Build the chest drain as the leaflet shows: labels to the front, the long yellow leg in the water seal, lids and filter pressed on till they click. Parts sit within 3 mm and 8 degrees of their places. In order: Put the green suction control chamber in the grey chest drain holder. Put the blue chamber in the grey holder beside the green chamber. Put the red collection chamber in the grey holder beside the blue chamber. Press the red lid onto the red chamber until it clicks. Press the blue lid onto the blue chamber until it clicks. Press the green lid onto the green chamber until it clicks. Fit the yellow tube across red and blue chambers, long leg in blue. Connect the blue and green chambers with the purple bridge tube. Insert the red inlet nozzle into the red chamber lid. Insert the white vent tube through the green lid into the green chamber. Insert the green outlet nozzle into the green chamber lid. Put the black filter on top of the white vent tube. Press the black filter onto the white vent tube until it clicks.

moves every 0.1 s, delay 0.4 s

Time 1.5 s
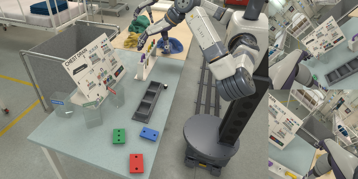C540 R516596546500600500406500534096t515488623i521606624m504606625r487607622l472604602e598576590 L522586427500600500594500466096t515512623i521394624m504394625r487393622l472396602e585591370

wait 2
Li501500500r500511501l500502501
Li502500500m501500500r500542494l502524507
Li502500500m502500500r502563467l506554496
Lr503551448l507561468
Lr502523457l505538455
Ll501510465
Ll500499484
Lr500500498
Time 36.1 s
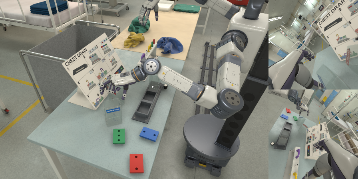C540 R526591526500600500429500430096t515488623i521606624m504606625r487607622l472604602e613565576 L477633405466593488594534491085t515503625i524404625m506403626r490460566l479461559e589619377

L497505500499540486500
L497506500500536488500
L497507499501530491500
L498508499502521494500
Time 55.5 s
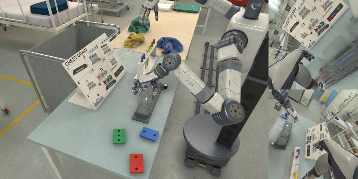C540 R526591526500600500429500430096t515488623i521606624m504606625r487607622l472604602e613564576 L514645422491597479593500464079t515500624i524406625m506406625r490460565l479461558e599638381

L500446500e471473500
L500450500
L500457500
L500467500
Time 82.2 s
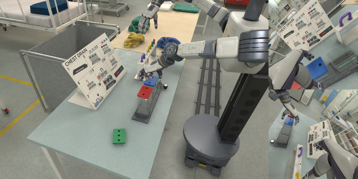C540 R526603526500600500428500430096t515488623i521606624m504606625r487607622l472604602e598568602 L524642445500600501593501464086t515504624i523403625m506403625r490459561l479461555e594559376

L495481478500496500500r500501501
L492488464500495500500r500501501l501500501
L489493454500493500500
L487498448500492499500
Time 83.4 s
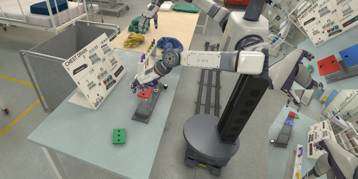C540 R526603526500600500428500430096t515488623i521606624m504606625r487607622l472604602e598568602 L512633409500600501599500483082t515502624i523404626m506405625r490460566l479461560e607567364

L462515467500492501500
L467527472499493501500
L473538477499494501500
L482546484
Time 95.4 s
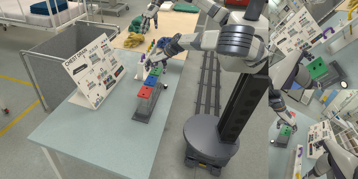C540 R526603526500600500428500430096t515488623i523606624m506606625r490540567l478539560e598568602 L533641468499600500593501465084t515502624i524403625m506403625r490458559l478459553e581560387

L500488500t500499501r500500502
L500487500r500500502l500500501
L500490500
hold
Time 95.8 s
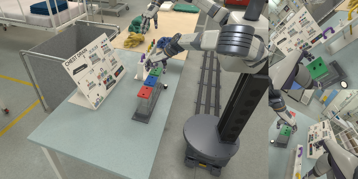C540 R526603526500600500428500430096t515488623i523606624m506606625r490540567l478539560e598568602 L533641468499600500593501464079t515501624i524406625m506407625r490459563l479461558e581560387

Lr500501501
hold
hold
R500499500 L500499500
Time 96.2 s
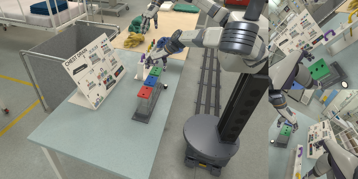C540 R526603526500600500428500430096t515488623i523606624m506606625r490540567l478539560e598568602 L533636468499600500593501464078t515500625i524406625m506407626r490459565l479462559e583558387

R500495500e501494500 L500495500e499498498
R500489500e501488500 L500489500e499492498
R500483500e500482501 L500482500e499484499
R501478500e500478500 L500477500e500478500
R501473500e500475500 L500473500e502475500
R500471500e500475499 L500472500e502475500
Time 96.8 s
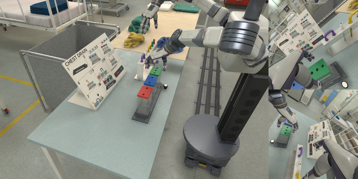C540 R526603526500600500428500430096t515488623i523606624m506606625r490540567l478539560e598567602 L533636468499600500593501464078t515500625i524406625m506407626r490460566l479462559e583557386

R500474500e500477499 L500474500e501476500
R500478500e500478500 L500477500e500478500
R500479500e500478500 L500478500e500478500
R499479500e500478500 L500479500e500478500
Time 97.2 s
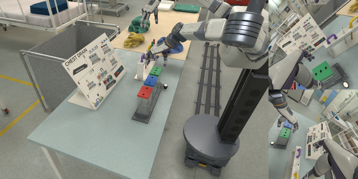C540 R526594526500600500428500430096t515488623i523606624m506606625r490540567l478539560e598559602 L532627468499600500594501465078t515500625i524406625m506407626r490460566l479462559e584550386

R500478500e500478500 L500478500e500478500
R500479500e500479501 L500479500e499478500
R500477500e500477500 L500477500e500477500
R500478500e500477500 L500479500e500478500
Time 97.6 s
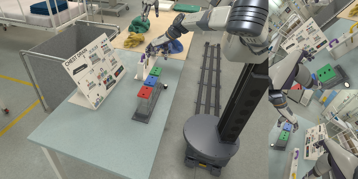C540 R526584526500600500428500430096t515488623i523606624m506606625r490540567l478539560e598550601 L532617468499600500593501464078t515500625i524406625m506407626r490460566l479462559e584540386

R500478500e500478500 L500478500e500478500
R500478500e500478500 L500477500e500477500
R500478500e500478501 L500478500e500477500
R500477500e500477500 L500478500e500477500
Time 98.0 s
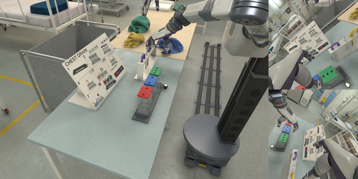C540 R526575526500600500428500430096t515488623i523606624m506606625r490540567l478539560e598541601 L532608468499600500593501465078t515500625i524406625m506407626r490460566l479462559e584531386

R500478500e500478500 L500478500e500478500
R500478500e500478500 L500478500e500478500
R500481500e500479501 L500481500e499479500
R500484500e500480502 L500485500e497481500
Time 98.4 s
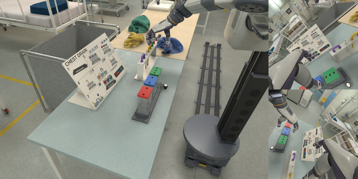C540 R526566526500600500428500430096t515488623i523606624m506606625r490540567l478539560e598532601 L532599468499600500593501465078t515500625i524406625m506407625r490460566l479462559e584522386

R500490500e500486501 L500490500e498487500
hold
hold
hold
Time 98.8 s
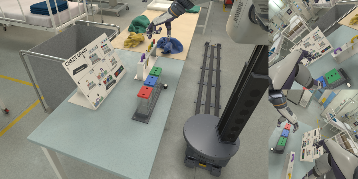C540 R526558526500600500428500430096t515488623i523606624m506606625r490540567l478539560e598523601 L532591468499600500593501465078t515500625i524406625m506407626r490460566l479462559e584513386

hold
hold
B500500502
R500500500 B500500511
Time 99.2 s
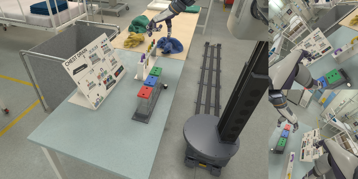C540 R526555526500600500428500430096t515488623i523606624m506606625r490540567l478539560e598520602 L533588468499600500593501464078t515500625i524406625m506407626r490460566l479462559e583510386

B500500525
B500500541
B500500555
B500500565
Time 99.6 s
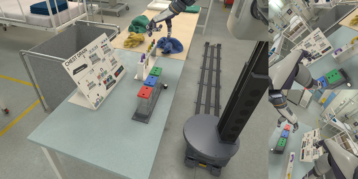C540 R526555525500600500429500430096t515488623i523606624m506606625r490540567l478539560e598520602 L533588468499600500594501465078t515500625i524406625m506407626r490460566l479462559e583510386

B500500569
B500500570
B500500567
B500500560
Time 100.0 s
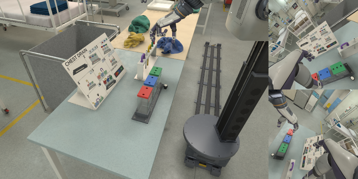C540 R522555506500600500439500421096t515488623i523606624m506606625r490540567l478539560e586520593 L536588451499600500597501478078t515500625i524406625m506407626r490460566l479462559e595510377

B500500548
B500500535
B500500518
hold
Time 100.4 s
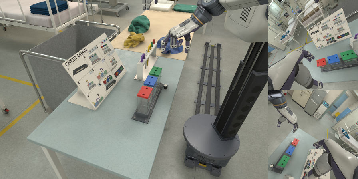C540 R522555477500600500456500410096t515488623i523606624m506606625r490540567l478539560e566520575 L547588425499600500600501498078t515500625i524406625m506407626r490460566l479462559e620510365

hold
hold
hold
hold
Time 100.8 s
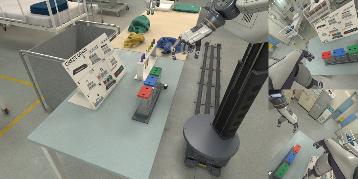C540 R523555464500600501464500407096t515488623i523606624m506606625r490540567l478539560e558520564 L553588414499600500600501507078t515500625i524406625m506407626r490460566l479462559e633510361

R501504504500497500500t500506501i500490501m500493500 L504499493500503500500t500502500i500499500m500499500
R501509511500494500500t500512501i500485501m500488500 L507499487500508500500
R501516519500490500500t500512501i501486500m500488500 L513498479500513500500
R502521524500486500500t500513500i501489500m500488500 L517497472500517500500m500499500
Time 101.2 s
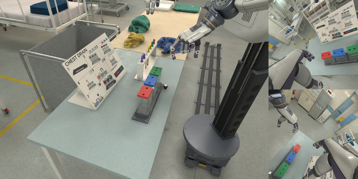C540 R523555465500600500464500407096t515488623i523606624m506606625r490540567l478539560e558520564 L553588415499600500600501506078t515500625i524406625m506407626r490460566l479462559e633510361

R502526529500483500500t500512500i500488500m500488500 L522496464500521500500
R503530533500480500500t500513500i500487500m500488500 L524495459500524500500e552533478
R503532537500479499500t500512500i500488500m500488500 L525496456500526500500e551541480
R503534539501478499500t500511500i500495500m500488500 L526498455499527500500e543542486
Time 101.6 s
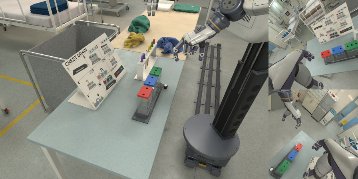C540 R523560470499600500473500404077t515500624i524590625m506594625r490540567l478539560e558523567 L556588409499600500600501494081t515502625i524405625m506406626r490460566l479462559e640512357

R503535541501477500500t500508500i500496500m500495500 L524501458499526500500e534536491
R503537541500476500500t500502500m501496500 L521503464499523500500
R502537542500476500500t500499500i500499500m500499500 L516506473499517499500
R502537542500475499500t500508498i499495499m500493498r500500498l500501498e508518514 L510509483499511499500
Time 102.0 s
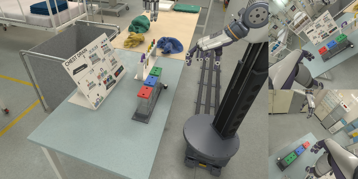C540 R525571483500600500500500400047t515515624i524575625m506579625r490540567l478539560e559534577 L566586393499600501593501462081t515502625i524405625m506405626r490460566l479462559e660525349

R503536542501475500500t500501500i500499500m500499500r500500499l500500499e506514510 L505508492499506499500
R503536541501476500500t501510498i500495499m500496499r500500498l501500498e506515510
R503537542500476500500t500498501i500502501m500502501r500500501l501500501e506514509 L500501499
R503536541500476500500 L500500500500500500500
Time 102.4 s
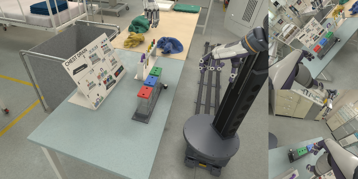C540 R526586500499600500532500405039t515519624i524573625m506573625r490540566l478539560e563544586 L574587380499600500579501438081t515502625i524405625m506405626r490460566l479462559e671536346

R503536541501476500500l500500501 L500500500
R503537541501476500500i500501500
R502538540500476500500t500499500
R502537538500477500500
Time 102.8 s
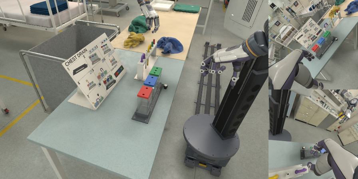C540 R527601516500600500562500421030t515525624i523570625m506571625r490540565l479539559e566550590 L574589378500600500576500436081t515502625i524405625m506405626r490460566l479462559e671538346

R503535534501480500500
R503531527501484500500e501507500
R502525518501489500500e500505499
R500519510500494500500e500503499
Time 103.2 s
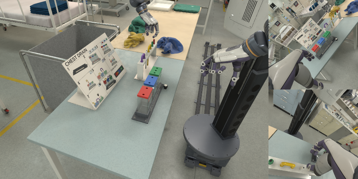C540 R528616533500600500584500445035t515522624i523572626m506572625r490540566l479539560e567555592 L574589378500600500576500436081t515502625i524405625m506405626r490460566l479462559e671538346

R500512505500497500500
hold
R500501500
hold
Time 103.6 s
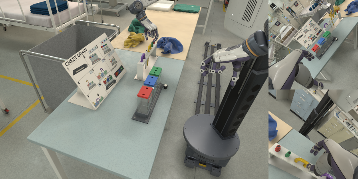C540 R529627542500600500593500463035t515522624i523572626m506572625r490540566l479539560e568558592 L574589378500600500576500436081t515502625i524405625m506405626r490460566l479462559e671537346

hold
R500505500t500505500i500494500m500495500
R500509500
R500513501t500505500i500494500m500495500
R500513501t500504500i500494500m500495500
